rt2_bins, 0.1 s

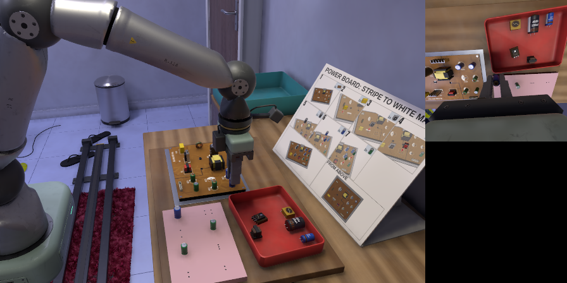R 553 -79 112, 0 0 -100, 3 -100 0, 15. Base. Camera 381 -693 561, 17 85 -49, 98 -21 -1

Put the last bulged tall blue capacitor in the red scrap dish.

0 133 110 127 128 128 129 225 128 128 128
